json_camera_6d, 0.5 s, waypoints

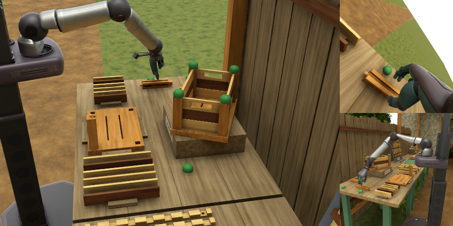R -71 -204 2125, 18 83 52, -19 -49 85, 48, tips 15 15 124, 24 79 125, 7 78 125, -10 40 66, -22 39 60. Base. Camera 977, 1 -86 -51
{"arm": {"position": [-0.071, -0.204, 2.125], "rotation": [-0.966, 0.250, -0.066, -0.185, -0.494, 0.850], "gripper": 0.048, "thumb": [0.015, 0.015, 0.124], "index": [0.024, 0.079, 0.125], "middle": [0.007, 0.078, 0.125], "ring": [-0.010, 0.040, 0.066], "little": [-0.022, 0.039, 0.060]}, "base": [0.000, 0.000, 0.000]}

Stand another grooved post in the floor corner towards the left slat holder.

{"arm": {"position": [-0.070, -0.171, 2.146], "rotation": [-0.964, 0.263, -0.048, -0.179, -0.503, 0.845], "gripper": 0.048, "thumb": [0.015, 0.016, 0.124], "index": [0.024, 0.079, 0.126], "middle": [0.007, 0.079, 0.125], "ring": [-0.010, 0.040, 0.065], "little": [-0.021, 0.039, 0.060]}, "base": [0.000, 0.000, 0.000]}
